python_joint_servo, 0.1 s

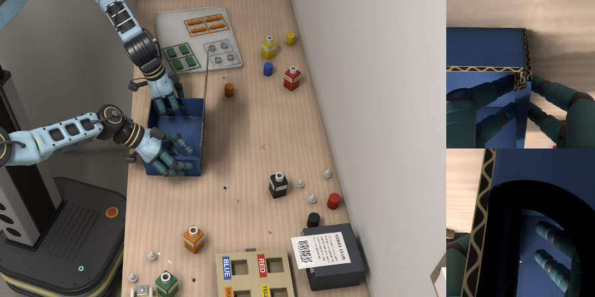R joints 36 21 -87 80 -19 -48 -6, 519 -19 871, 77 20 -60, -29 96 -6, 32, tips 18 -24 131, 19 24 131, -19 24 131, -19 -25 131. L joints 8 28 -44 101 7 -77 -27, 424 167 856, 33 10 -94, -29 96 0, 3, tips 19 11 127, 19 -9 126, -19 -9 128, -19 10 128. Torso joints 864. Base. Camera 869 -771 1903, -20 61 -77, 95 31 0
right.servo_j([0.629, 0.369, -1.511, 1.403, -0.331, -0.840, -0.107])
right.gripper.move(0.032)
right.move_thumb(0.018, -0.024, 0.131)
right.move_index(0.019, 0.024, 0.131)
right.move_middle(-0.019, 0.024, 0.131)
right.move_ring(-0.019, -0.025, 0.131)
left.servo_j([0.137, 0.485, -0.771, 1.758, 0.128, -1.342, -0.467])
left.gripper.move(0.003)
left.move_thumb(0.019, 0.011, 0.127)
left.move_index(0.019, -0.009, 0.126)
left.move_middle(-0.019, -0.009, 0.128)
left.move_ring(-0.019, 0.010, 0.128)
torso.move(0.864)
base.move(0.000, 0.000, 0.000)

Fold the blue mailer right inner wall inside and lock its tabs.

right.servo_j([0.629, 0.368, -1.510, 1.391, -0.332, -0.831, -0.105])
right.gripper.move(0.024)
right.move_thumb(0.018, -0.020, 0.131)
right.move_index(0.019, 0.019, 0.131)
right.move_middle(-0.019, 0.019, 0.131)
right.move_ring(-0.019, -0.020, 0.131)
left.servo_j([0.139, 0.483, -0.774, 1.737, 0.135, -1.327, -0.476])
left.gripper.move(0.000)
left.move_thumb(0.019, 0.000, 0.122)
left.move_index(0.019, 0.008, 0.116)
left.move_middle(-0.019, 0.017, 0.112)
left.move_ring(-0.019, -0.017, 0.112)
